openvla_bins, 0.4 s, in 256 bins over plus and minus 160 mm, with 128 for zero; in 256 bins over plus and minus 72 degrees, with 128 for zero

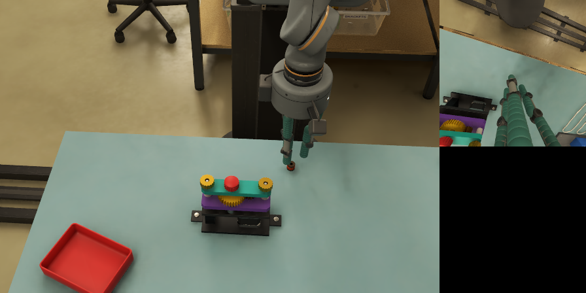R 141 8 1045, 2 65 76, 57 -63 52, 28. Base. Camera 857, -2 -65 -76

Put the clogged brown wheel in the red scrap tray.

128 130 130 128 128 128 56 128 128 128
